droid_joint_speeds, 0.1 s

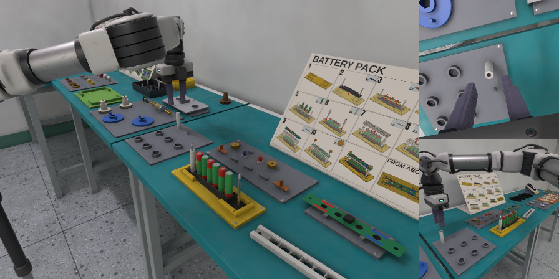R joints 29 103 -90 101 -78 87 -34, 707 195 106, 0 0 -100, 96 29 0, 34. Torso joints 586. Base. Camera 506 -689 409, 30 84 -45, 94 -34 -1

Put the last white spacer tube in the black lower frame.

[0.00, 0.00, 0.00, 0.00, 0.00, 0.00, 0.00, 0.69, 0.000, 0.000, 0.000, 0.00]
